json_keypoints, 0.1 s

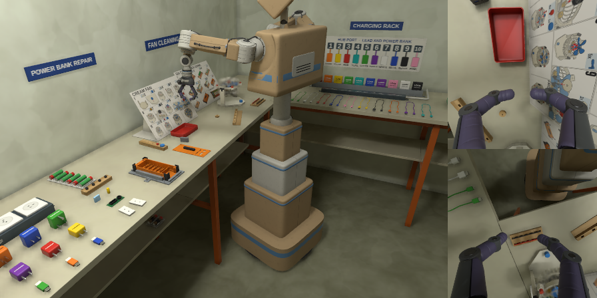R 310 -280 1047, 0 0 -100, 1 100 0, 52, tips 0 -35 146, 0 34 147. L 452 330 1012, 2 6 -100, 95 32 4, 23, tips 0 20 130, 0 -20 131. Base. Camera -1016 1376 1587, 66 -59 -46, -68 -73 -4
{"right": {"points": [310.4, -280.0, 1167.0, 309.8, -316.2, 1047.0, 310.5, -244.1, 1046.9], "thumb": [0.0, -34.7, 146.3], "index": [0.0, 34.1, 146.8]}, "left": {"points": [449.9, 322.9, 1131.5, 472.9, 337.0, 1012.5, 431.7, 323.1, 1010.9], "thumb": [0.0, 20.2, 130.2], "index": [0.0, -19.9, 130.7]}, "base": [0.0, 0.0, 0.000]}

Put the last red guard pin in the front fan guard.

{"right": {"points": [310.3, -278.8, 1167.4, 309.6, -315.1, 1047.5, 310.4, -242.9, 1047.3], "thumb": [0.0, -34.5, 146.3], "index": [0.0, 34.3, 147.0]}, "left": {"points": [431.0, 378.1, 1116.1, 449.2, 396.1, 996.9, 413.2, 372.1, 995.6], "thumb": [0.0, 20.9, 130.9], "index": [0.0, -19.6, 130.9]}}
